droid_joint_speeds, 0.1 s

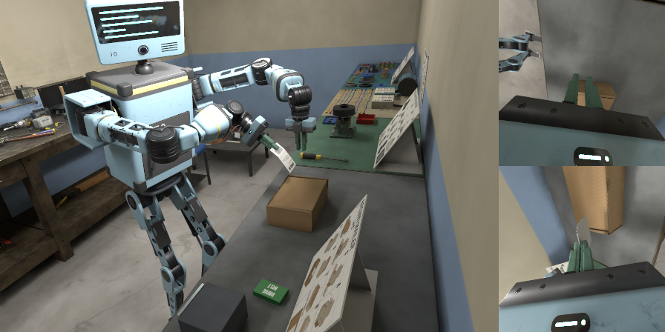R joints 89 -3 -85 87 -150 82 -14, 520 146 1085, 75 20 -64, -62 -16 -77, 0. L joints 114 35 -114 74 -75 78 -47, 555 280 1044, 0 1 -100, 99 15 0, 13. Torso joints 508. Base. Camera 1173 -780 1548, -59 69 -42, 79 61 -9

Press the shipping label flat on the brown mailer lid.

[0.01, -0.02, -0.01, 0.08, -0.02, 0.09, 0.05, 1.00, 0.06, 0.10, -0.01, 0.19, -0.03, -0.02, 0.08, 0.88, 0.000, 0.192, -0.081, -0.01]
